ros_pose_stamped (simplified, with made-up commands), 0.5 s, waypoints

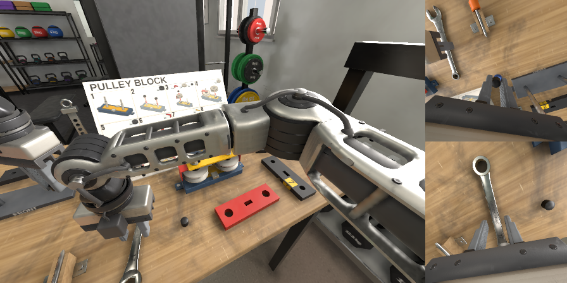R 286 167 24, 0 0 -100, 18 -98 0, 34. L 336 325 123, 0 0 -100, 16 99 0, 17. Base. Head 0 36. Camera 128 0 379, 81 0 -58, -1 -100 0
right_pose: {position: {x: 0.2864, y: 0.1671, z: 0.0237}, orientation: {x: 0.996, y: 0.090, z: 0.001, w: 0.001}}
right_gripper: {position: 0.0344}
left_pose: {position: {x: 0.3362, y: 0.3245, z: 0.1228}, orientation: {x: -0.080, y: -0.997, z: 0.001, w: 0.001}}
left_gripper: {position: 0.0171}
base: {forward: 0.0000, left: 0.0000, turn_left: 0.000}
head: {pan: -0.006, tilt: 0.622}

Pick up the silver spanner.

right_pose: {position: {x: 0.2865, y: 0.1667, z: 0.0120}, orientation: {x: 0.996, y: 0.089, z: 0.001, w: 0.000}}
right_gripper: {position: 0.0005}
left_pose: {position: {x: 0.3362, y: 0.3246, z: 0.1228}, orientation: {x: -0.080, y: -0.997, z: 0.001, w: 0.001}}
left_gripper: {position: 0.0003}
base: {forward: -0.0002, left: 0.0000, turn_left: 0.000}
head: {pan: -0.004, tilt: 0.621}
